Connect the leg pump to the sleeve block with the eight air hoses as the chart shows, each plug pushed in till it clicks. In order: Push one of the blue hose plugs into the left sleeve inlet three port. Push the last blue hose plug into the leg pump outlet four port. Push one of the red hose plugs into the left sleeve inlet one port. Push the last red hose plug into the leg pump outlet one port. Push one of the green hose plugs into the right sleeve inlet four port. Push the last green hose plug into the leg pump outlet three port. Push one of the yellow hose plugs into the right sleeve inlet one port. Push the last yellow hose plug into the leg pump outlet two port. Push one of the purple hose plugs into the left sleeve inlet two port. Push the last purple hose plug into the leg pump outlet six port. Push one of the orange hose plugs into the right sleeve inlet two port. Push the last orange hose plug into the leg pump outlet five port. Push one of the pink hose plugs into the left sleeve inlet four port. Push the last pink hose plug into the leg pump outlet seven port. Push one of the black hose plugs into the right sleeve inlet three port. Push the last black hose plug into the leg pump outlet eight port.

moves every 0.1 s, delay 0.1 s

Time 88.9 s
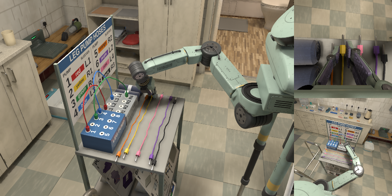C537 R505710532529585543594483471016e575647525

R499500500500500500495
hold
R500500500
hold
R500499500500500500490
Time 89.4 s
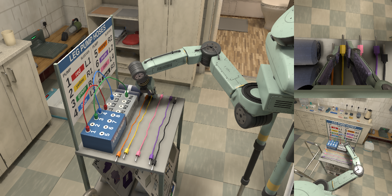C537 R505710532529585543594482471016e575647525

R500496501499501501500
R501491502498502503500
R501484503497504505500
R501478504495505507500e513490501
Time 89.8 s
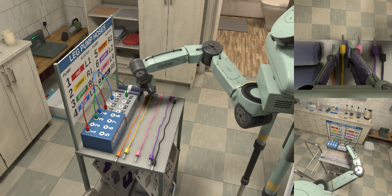C537 R505707532527587541594485469015e576646525

R501473504493507509500
R501470504492508510500
R500469502492509511500
R499470501492509512500
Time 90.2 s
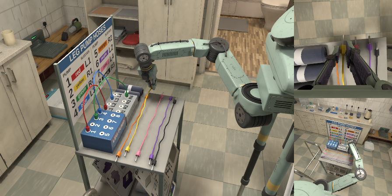C537 R505696534520593531592493462015e583643526

R498471500491509512500e517495502
R498472499491509512500e516496502
R498472498491510513500e516498502
R498472498490510513500e517499502
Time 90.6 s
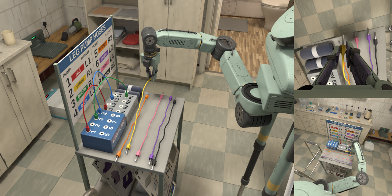C537 R505682534503599515585505448015e590641527

R497475497490509513500
R496479494491509513500
R493485487491510513500
R490491481491510512500
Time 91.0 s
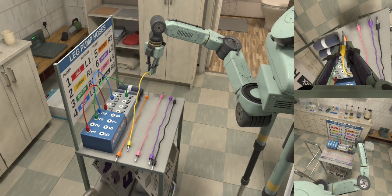C537 R503671531484599502574513435015e597641528

R488498476491509512500
R486502471490509513500e511514505
R485504469490509513500e511515505
R484505469490509513500e510517505
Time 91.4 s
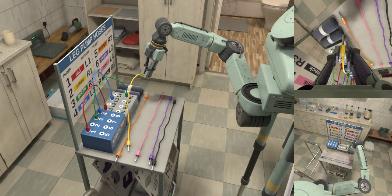C537 R498671522468595494563516424015e601647530

R484506468490509513500e510519505
R484506468490510513500e508518504
R485505468491510513500e507519504
R485506468491509513500e505517503
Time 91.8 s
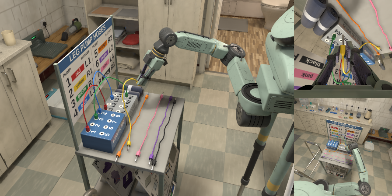C537 R490673507447584487546515412015e605654532

R484506468491509514500e506517503
R484507469491509513500e501515502
R483510472490509513500e500517502
R481513475490509513500
